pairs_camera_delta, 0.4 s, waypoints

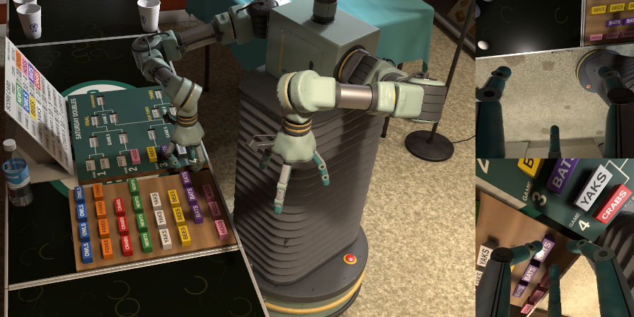R -146 12 1822, -3 77 63, 96 -15 22, 44, tips 0 -31 147, 26 15 147, -26 15 147. L 111 55 1347, -4 77 63, -65 -50 57, 142, tips 0 82 147, 71 -41 147, -71 -41 147. Base. Camera 1928, 5 -78 -63

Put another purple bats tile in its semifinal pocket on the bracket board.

R: position x=+18 y=+57 z=-65 rotation rx=-0.2 ry=-0.7 rz=+0.8 grip=-1 thumb thumb_x=+0 thumb_y=+0 thumb_z=+0 index index_x=+0 index_y=+1 index_z=+0 middle middle_x=-1 middle_y=+0 middle_z=+0 | L: position x=+0 y=+0 z=+0 rotation rx=-0.1 ry=+0.0 rz=+0.0 | base forward=+0 left=+0 turn_left=+0.0
